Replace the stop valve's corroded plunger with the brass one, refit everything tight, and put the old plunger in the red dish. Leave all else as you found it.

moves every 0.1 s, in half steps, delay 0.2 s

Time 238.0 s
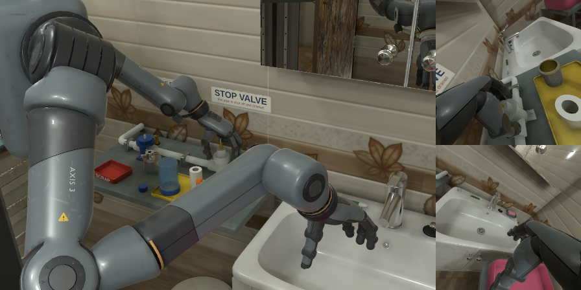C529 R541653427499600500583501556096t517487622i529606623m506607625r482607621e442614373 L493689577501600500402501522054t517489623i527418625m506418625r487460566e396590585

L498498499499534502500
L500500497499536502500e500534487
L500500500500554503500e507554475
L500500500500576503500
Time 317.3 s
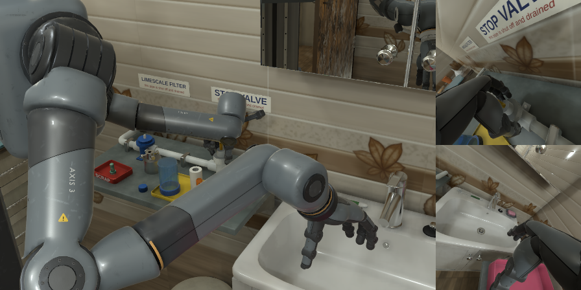C529 R541653427499600500583501556096t517487622i529606623m506607625r482607621e442614373 L492689578500600500546500411055t516489624i527418625m506418625r487459567e417624539

L498500499500504500500t501489499i500505500m500505499r500500498
Lt502478495i499510498m500510497r500500497
L497500500500504500500t503466490i499518497m500517495
L499500502500512500500r500500497
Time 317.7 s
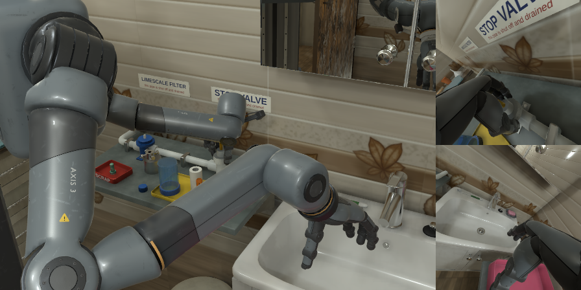C529 R541653427499600500582501557096t517487622i529606623m506607625r482607621e442614373 L493689578500600500545500411045t517483624i526422625m506422625r487459566e416625539

L499500502500528503500t503468490i499518496m500516495r500500497
L499500502499550502500
L499500502500578500500r500500497e421510542
L499500502500596500500t503470491m500515496
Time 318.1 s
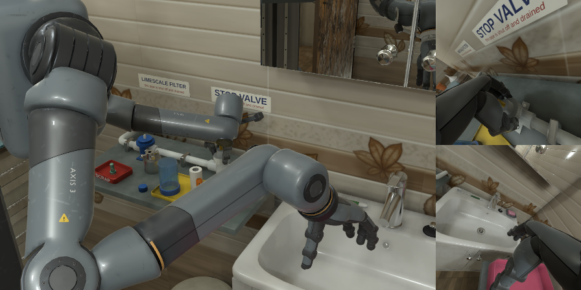C529 R541653427499600500583501556096t517487622i529606623m506607625r482607621e442614373 L493689578499600500535501406038t517479623i526424625m506425624r487459563e413626540

L499502502500604500500t503472492i499515497m500514496r500500497
L500502500500604500500t503473492m500513496r500499497e415476568
L500502500499604502500t503475493i499514497m500512496
L502502501497604500500t503476494i499513498m500512497
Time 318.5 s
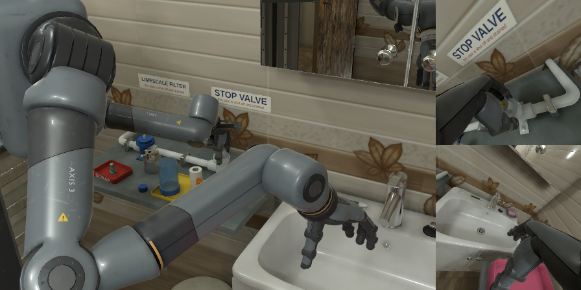C529 R541653427499600500582501557096t517487622i529606623m506607625r482607621e442614373 L492689578500600501468501405038t516480623i526425624m506426624r487459560e395626551

L501502498497604500500m500511497r500499499e469434580
L501502498497600500500t503477494i499512498
L501502498497586500500r500499499
L501502498498572499500
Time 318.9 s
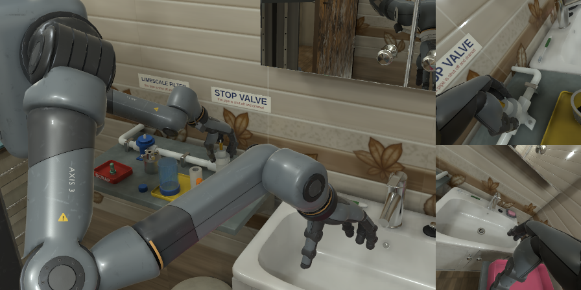C529 R541653427499600500582501557096t517487622i529606623m506607625r482607621e442614373 L492689578500600501406500465038t516480623i526425625m506425624r487458557e384611572

L501502498499566502500
L500502500499556502500t503476494
L500502503499548502500t504475493i499513497m500512496e551442523
L502502501500546503500t503474493
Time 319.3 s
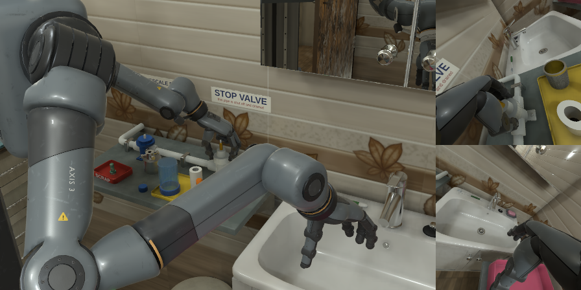C529 R541653427499600500582501557096t517487622i529606623m506607625r482607621e442614373 L492689578501600501401500514038t516480623i526425625m506426624r486457556e391597582

L501502498500548503500e529504492
L501500498500560503500t502472492i499514497m500512496e523540477
R500500503 L500502500500576503500e537552466
L498502499499570502500i499515497m500513496
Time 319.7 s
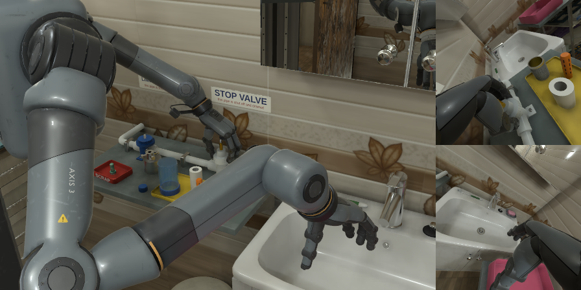C529 R541653427499600500583501556096t517487622i529606623m506607625r482607621e442614373 L493689578501600501413500549038t517480623i526425624m506426624r486457556e400590584

L500500497499540502500t502471492
hold
hold
L498500499499500502500t502473493i499514498m500512497
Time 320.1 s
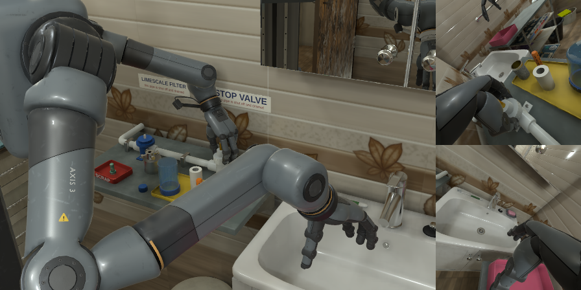C529 R541653427499600500583501556096t517487622i529606623m506607625r482607621e442614373 L493689578501600500443500582038t517480623i526425624m506426624r486457556e407597579

L500500497
hold
Lt502484497i499508499m500507498
L500502497500498500500t500497500i500501500m500501500
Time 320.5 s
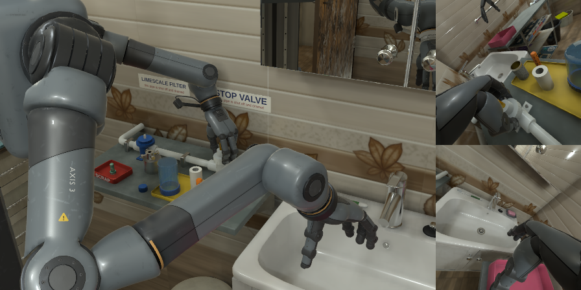C529 R541653427499600500582501557096t517487622i529606623m506607625r482607621e442614373 L493689578501600500443501582038t516480623i526425625m506426624r486457556e408597579

L498502499500488500500t500500499i500499500m500499500
L498502499500472500500t500501500i500498500m500498500
L500502500502458501500i500497500m500497500
L499500502502448501500t501501500i500497500m500497500
